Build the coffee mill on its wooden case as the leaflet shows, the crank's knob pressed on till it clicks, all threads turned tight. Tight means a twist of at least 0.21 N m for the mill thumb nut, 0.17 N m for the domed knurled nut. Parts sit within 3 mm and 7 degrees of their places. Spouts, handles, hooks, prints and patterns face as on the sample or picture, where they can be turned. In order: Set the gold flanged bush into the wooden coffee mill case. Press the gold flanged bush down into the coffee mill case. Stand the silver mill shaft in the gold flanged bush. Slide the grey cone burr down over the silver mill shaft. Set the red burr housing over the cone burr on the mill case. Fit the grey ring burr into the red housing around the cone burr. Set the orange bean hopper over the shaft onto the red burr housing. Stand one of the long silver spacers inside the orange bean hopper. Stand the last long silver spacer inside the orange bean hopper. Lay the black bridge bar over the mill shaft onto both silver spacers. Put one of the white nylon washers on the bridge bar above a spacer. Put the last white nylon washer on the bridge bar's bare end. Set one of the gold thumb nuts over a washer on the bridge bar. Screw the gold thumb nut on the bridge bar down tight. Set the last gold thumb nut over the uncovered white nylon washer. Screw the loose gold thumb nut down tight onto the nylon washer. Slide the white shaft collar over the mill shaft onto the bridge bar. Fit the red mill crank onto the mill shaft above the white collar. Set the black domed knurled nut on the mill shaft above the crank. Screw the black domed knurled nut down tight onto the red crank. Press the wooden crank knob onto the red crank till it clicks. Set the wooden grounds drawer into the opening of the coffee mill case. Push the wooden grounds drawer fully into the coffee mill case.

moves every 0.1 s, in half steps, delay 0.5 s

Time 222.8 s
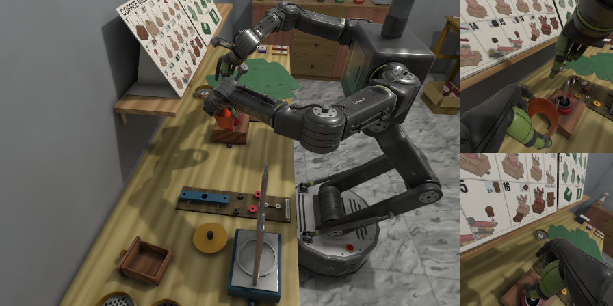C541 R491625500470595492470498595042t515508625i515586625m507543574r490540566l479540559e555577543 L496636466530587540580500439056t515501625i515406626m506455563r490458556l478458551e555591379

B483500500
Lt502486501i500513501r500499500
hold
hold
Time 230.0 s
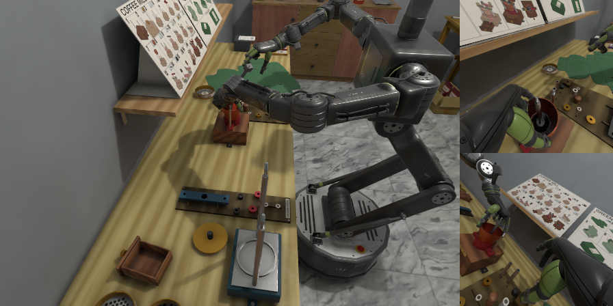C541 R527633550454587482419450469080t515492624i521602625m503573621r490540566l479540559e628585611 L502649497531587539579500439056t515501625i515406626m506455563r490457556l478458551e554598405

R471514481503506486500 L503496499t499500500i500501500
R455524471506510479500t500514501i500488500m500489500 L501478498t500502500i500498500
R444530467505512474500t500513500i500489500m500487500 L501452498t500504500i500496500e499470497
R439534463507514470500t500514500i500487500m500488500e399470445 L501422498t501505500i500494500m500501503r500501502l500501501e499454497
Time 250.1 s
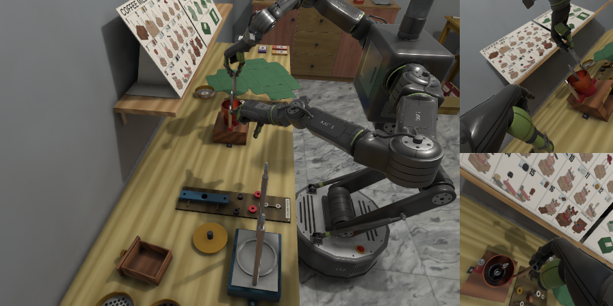C541 R505621511500600500405500531005t515535624i524556625m506555625r490543556l478542551e579560562 L513632442459587529570550450066t515508624i515399625m506457574r490460566l479461559e594592355

R502506501
R502506501
R502504501
hold
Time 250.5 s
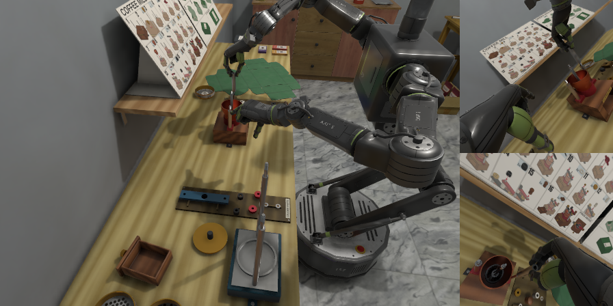C541 R504622512498600501405498531005t515535624i524556625m506555625r490543556l478542551e579560563 L513632442459587529570550450066t515508624i515399625m506457574r490460566l479461559e594592355

hold
R503498503
hold
R501508503
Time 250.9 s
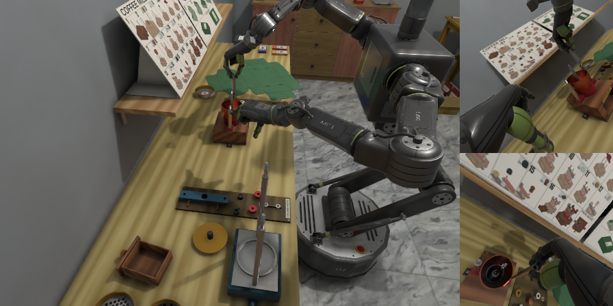C541 R504623512498600501405498531005t515535624i524556625m506555625r490543556l478542551e579561563 L513632442459587529570550450066t515508624i515399625m506457574r490460566l479461559e594592355

R502528501e493508495
R504546500e491514495
R504552500
R504554501
R504554501
R504550501
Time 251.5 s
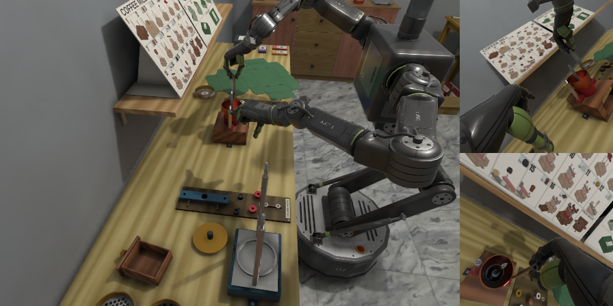C541 R504624513498600501405498531005t515535624i524556625m506555625r490543556l478542551e579561563 L513632442459587529570550450066t515508624i515399625m506457574r490460566l479461559e594592355

R504542501
R503530503
R501520503e496506494
R501510503t500508497i499495498m500496498
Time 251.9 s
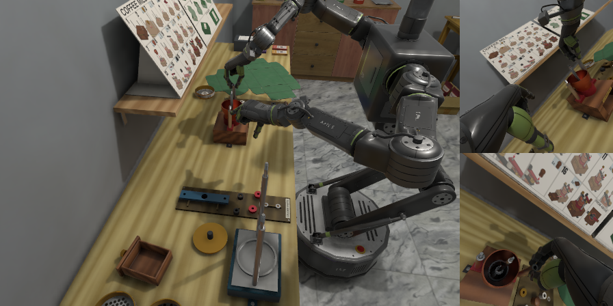C541 R505636512498600501405498531005t515535624i524556625m506555625r490543556l478542551e576566563 L513632442459587529570550450066t515508624i515399625m506457574r490460566l479461559e594592355

Rt500501500i500501500m500500501
Rt500498500i500502500m500502500
Rt500496500i500504500m500504500
Rt500493500i500509500m500510500r500499502l500499501
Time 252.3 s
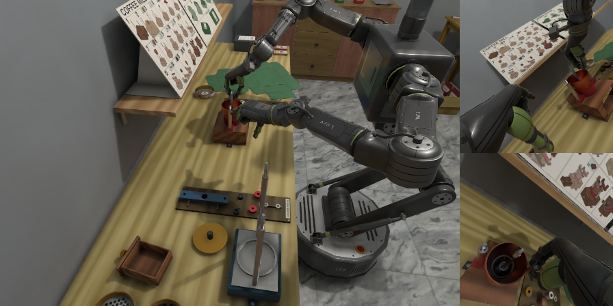C541 R505646512498600501405498531005t515535624i524556625m506555625r490543556l478542551e574571563 L513632442459587529570550450066t515508624i515399625m506457574r490460566l479461559e594592355

Rt500493500i500509500m500509500r500500504l501498505
Rt500498500i500505500r500499504l500499504
Rl501498504
Rm501500500r500497504l501499504
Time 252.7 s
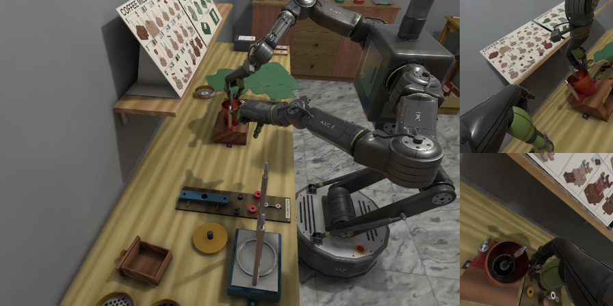C541 R505647512498600501405498531009t515533624i524558626m506556626r490543556l478542551e574571562 L513632442459587529570550450066t515508624i515399625m506457574r490460566l479461559e594592355

Rl501499504
Rr500498503
Rr500500502
Rl500500501
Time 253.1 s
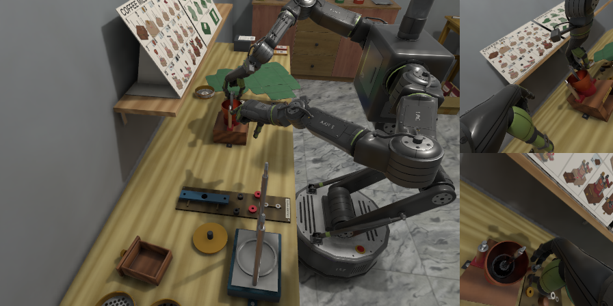C541 R505647512498600501405498531024t515527624i524566625m506566626r490542560l478540554e574571562 L513632442459587529570550450066t515508624i515399625m506457574r490460566l479461559e594592355

R504488501r500501501
R504468501
R509448505t500493500i500506500m500506500r500500501
R519434511500498500500
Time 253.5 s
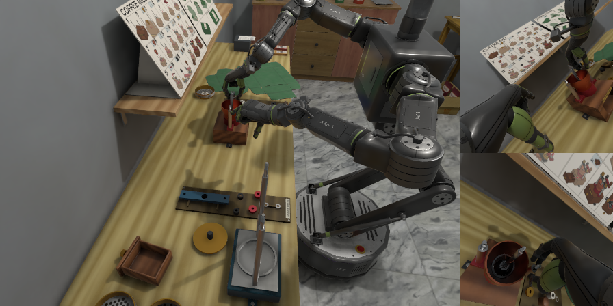C541 R505647512498600501405498531023t515528624i524566625m507566626r490539564l479539559e574571562 L513632442459587529570550450066t515508624i515399625m506457574r490460566l479461559e594592355

R538452525500496500500
R562494540500494500500e536482554
R577528552500494500500e539494561
R581536553498494499500e542504567
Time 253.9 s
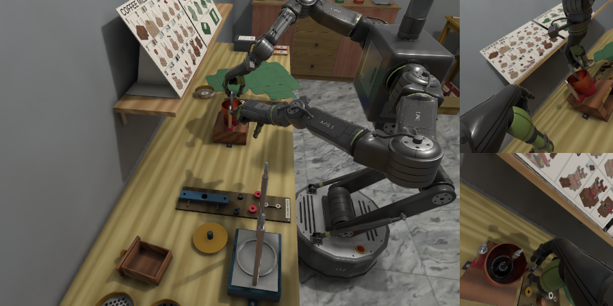C541 R505643512498600501405498531024t515528624i524566625m507566626r490540565l478539560e575570562 L513632442459587529570550450066t515508624i515399625m506457574r490460566l479461559e594592355

R581536551499492497500
R579534551501492498500
R579536551501494498500e550534567
R579536553500494500500e557546570
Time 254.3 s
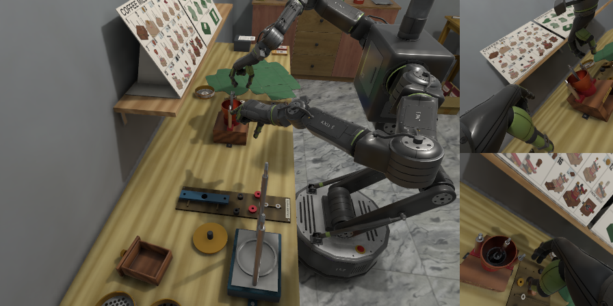C541 R515637519498600501404498528036t514521624i524572625m507572626r490540566l478539560e581564571 L513632442459587529570550450066t515508624i515399625m506457574r490460566l479461559e594592355

R577546552500494500500e560560569
R568558546501494498500e555570559
R554570537501496498500e547576547
R537578527
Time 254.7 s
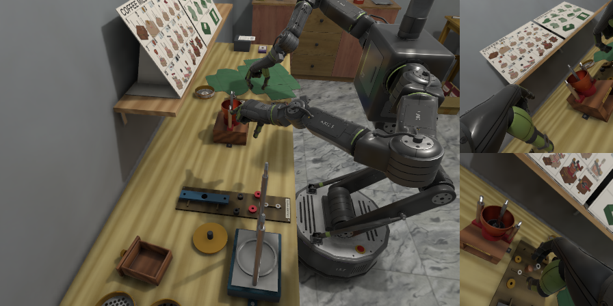C541 R533646530499600500403499523036t514521624i524572625m507572626r490540566l478539560e591566586 L513632442459587529570550450066t515508624i515399625m506457574r490460566l479461559e594592355

R520570514500498500500
R509554505
R504532501
R503512499
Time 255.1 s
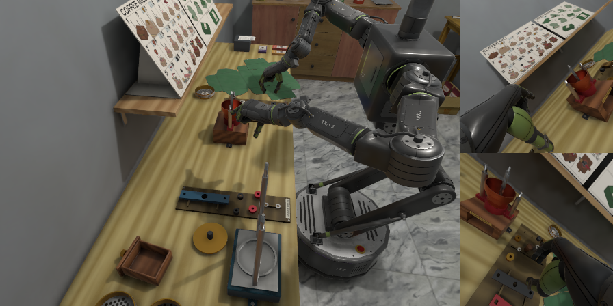C541 R548658541499600500402499518036t514521624i524572625m507572626r490540566l478539560e603579600 L513632442459587529570550450066t515508624i515399625m506457574r490460566l479461559e594592355

hold
hold
hold
hold
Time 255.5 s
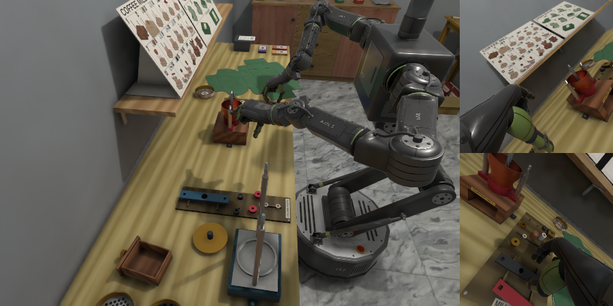C541 R552672543500600500401500517036t514521624i524572625m507572626r490540566l478539560e607591604 L513632442459587529571550450066t515508624i515399625m506457574r490460566l479461559e594592355

hold
R501498498
hold
R500498500
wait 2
R506514500
R510532502e504532501
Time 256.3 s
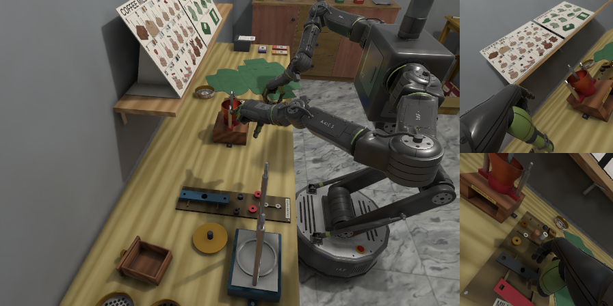C541 R552673543500600500401500517036t514521624i524572625m507572626r490540566l478539560e606592603 L513632442459587529570550450066t515508624i515399625m506457574r490460566l479461559e594592355

R508538503e501536498
R504532501e496528494
R500518500500500500500
R502506501
hold
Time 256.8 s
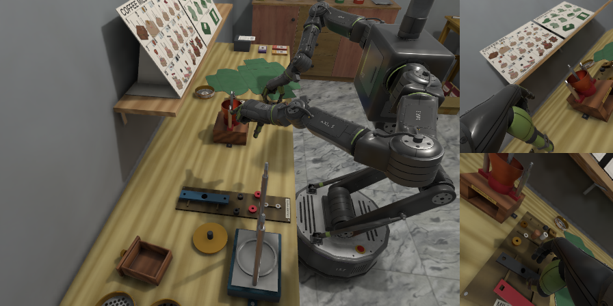C541 R552674543500600500401500517036t514521624i524572625m507572626r490540566l478539560e606592603 L513632442459587529570550450066t515508624i515399625m506457574r490460566l479461559e594592355

Rt501505500i499495500m500494500
hold
Ri500495500m500494500
Rt500504500i500495500m500494500
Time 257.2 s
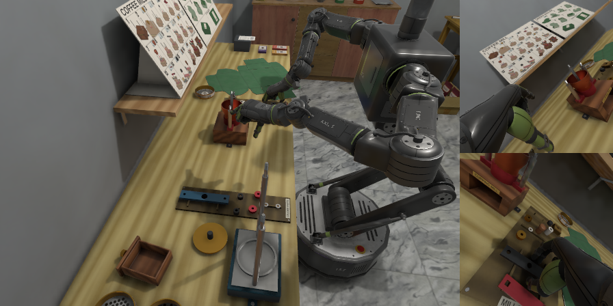C541 R553681543500600500401500517036t514521624i524572625m507572626r490540566l478539560e606598603 L513632442459587529570550450066t515508624i515399625m506457574r490460566l479461559e594592355

Ri500495500m500494500
Rt500503501i500494500m500494500
Rt500499500i500494500m500500499
Rt500507498i500497499m499496498
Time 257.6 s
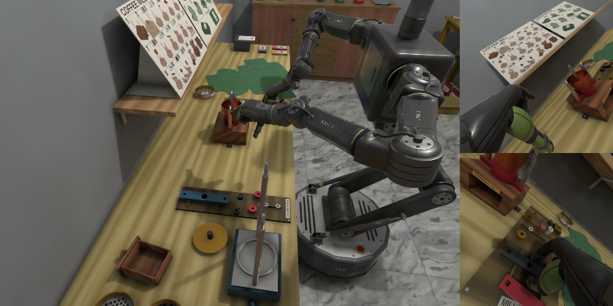C541 R553681543500600500401500517028t515525624i523568626m507567626r490540566l478539560e606598603 L513632442459587529570550450066t515508624i515399625m506457574r490460566l479461559e594592355

Rt501519494i499494497m499492496r500501498l501501498
Rt503528490i498490495m499487494r500500497
Rt503529490i498487496m499486494r500500497l501500497
Ri498487496m499485494r500500497l501500497
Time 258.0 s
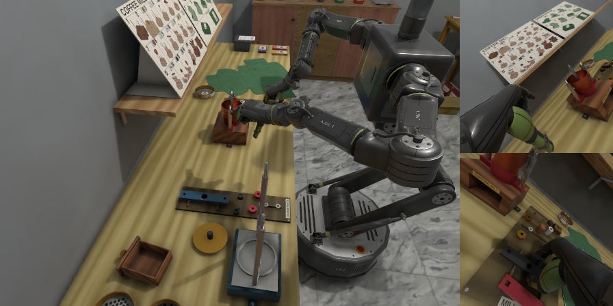C541 R553681543500600500401500517021t515526625i524563626m507562626r490540566l478539560e606598603 L513632442459587529570550450066t515508624i515399625m506457574r490460566l479461559e594592355

Rr500500497
Ri498487495r500500497l500500498
Rr500500497l500500498
R502494501
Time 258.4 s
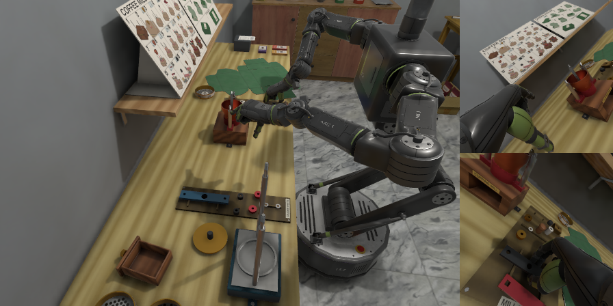C541 R553681543500600500401500517019t515528624i524562625m506561625r490540564l479539558e606598603 L513632442459587529570550450066t515508624i515399625m506457574r490460566l479461559e594592355

R502478501r500501497l500501498
R499458497
R486442486
R470432472r500501499l500501499e472462483
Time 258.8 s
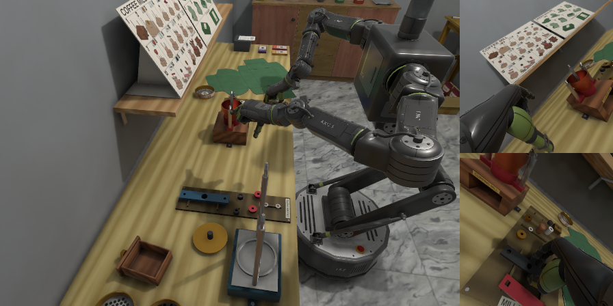C541 R553681543500600500401500517018t515528624i524562625m505561626r490540561l479539555e606598603 L513632442459587529570550450066t515508624i515399625m506457574r490460566l479461559e594592355

R455430460500498500500e455456471
R445432452
R442436449r499501499l500501499
R442436449500498500500
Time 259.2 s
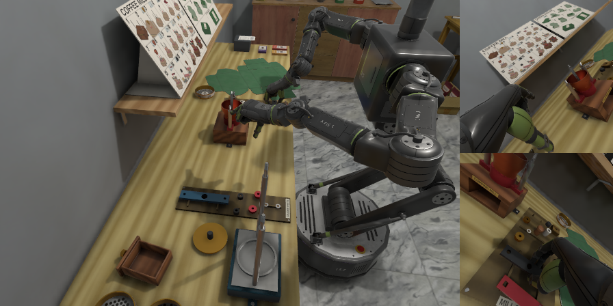C541 R553677543500600500401500517018t515528624i524561625m505561626r490541557l479540552e607596604 L513632442459587529570550450066t515508624i515399625m506457574r490460566l479461559e594592355

R444434449
R444434449500498500500
R443434451e461462449
R443434451e464462446
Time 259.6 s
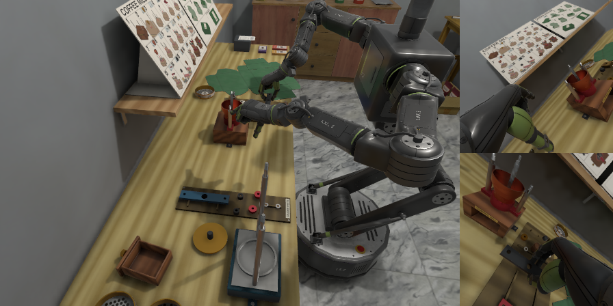C541 R544662535500600500401500516018t515528624i524561625m505561626r490542557l478541552e598588598 L513632442459587529570550450066t515508624i515399625m506457574r490460566l479461559e594592355

R443434451499498502500e467468445
R443436451
R443436451498498499500
R443440451
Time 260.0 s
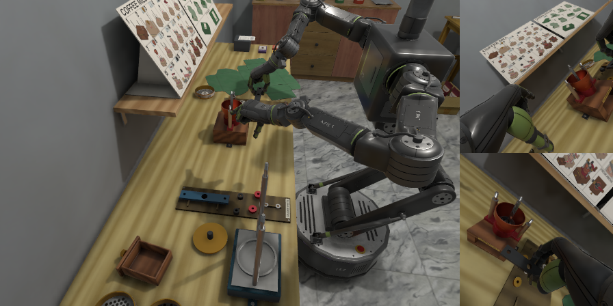C541 R530648523500600500401500515018t515528624i524561625m505561626r490542556l478542551e588581588 L513632442459587529570550450066t515508624i515399625m506457574r490460566l479461559e594592355

R446458455
R451482459499498502500
R471510474
R490526492
